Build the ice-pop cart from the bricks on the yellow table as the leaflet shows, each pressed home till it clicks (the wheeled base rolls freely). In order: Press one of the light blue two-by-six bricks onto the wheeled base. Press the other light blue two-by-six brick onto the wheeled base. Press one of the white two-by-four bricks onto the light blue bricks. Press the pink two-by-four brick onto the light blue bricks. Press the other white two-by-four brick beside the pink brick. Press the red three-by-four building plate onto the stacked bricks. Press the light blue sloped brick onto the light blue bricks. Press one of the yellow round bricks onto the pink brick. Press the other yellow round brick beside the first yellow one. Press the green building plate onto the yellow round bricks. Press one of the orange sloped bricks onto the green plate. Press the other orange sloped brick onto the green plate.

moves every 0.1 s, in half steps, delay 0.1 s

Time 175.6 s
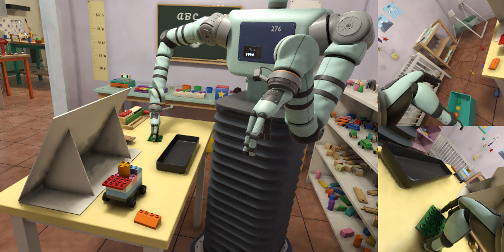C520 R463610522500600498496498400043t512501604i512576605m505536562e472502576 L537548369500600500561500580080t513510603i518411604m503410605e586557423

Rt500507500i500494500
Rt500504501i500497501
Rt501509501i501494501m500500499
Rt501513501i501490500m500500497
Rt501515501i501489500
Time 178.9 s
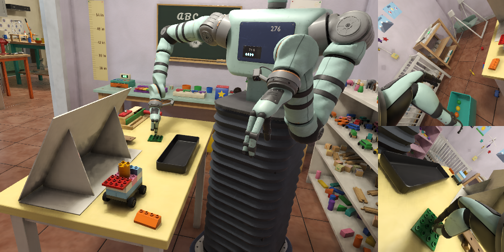C520 R463605521500600497496497400000t513530604i514543605m505536562e473497577 L536548370500600500561500580080t513510603i518411604m503410605e586557423

Rt500486500i499520500
Rt500483500i499521500
Rt500481500i500520500
Rt500481500i500519500
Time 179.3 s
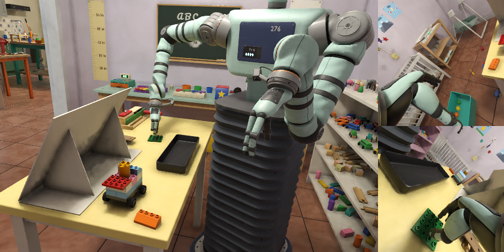C520 R463605521500600497496497400025t513513604i513566606m505536562e473497577 L536548370500600500561500580080t513510603i518411604m503410605e586557423

Rt500483500i500516500
Rt500489500
hold
hold
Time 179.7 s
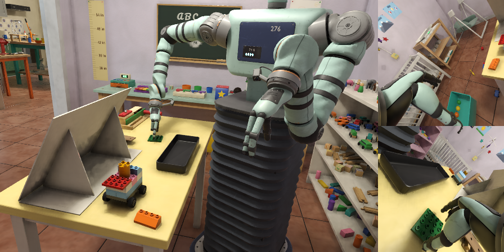C520 R463605521500600497496497400050t513497605i513582606m505536562e473497577 L536548370500600500561500580080t513510603i518411604m503410605e586557423

hold
R503500499504500500500
R501504498506500500500
R501506498504500500500
R503506499
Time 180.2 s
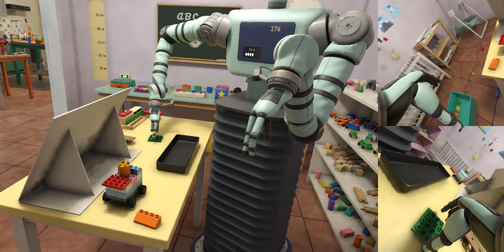C520 R463606521500600499496499400050t513497605i513582606m505536562e471498576 L537548370500600500561500580080t513510603i518411604m503410605e586557423

R503502499
hold
hold
R502504501
